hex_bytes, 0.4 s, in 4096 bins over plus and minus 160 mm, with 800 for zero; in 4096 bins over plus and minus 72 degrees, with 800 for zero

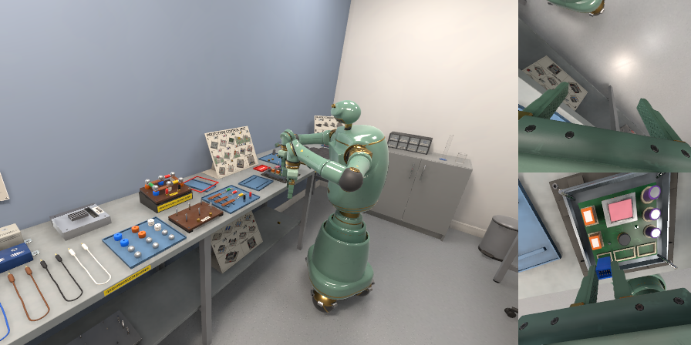R 201 546 1506, 0 100 0, 60 0 80, 21. L 181 504 1066, -1 100 0, -7 0 -100, 110. Base. Camera 627, 2 37 93, 100 -7 0

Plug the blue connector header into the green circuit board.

80580A8DC80C7FA800FFF800800800800800800000800800800
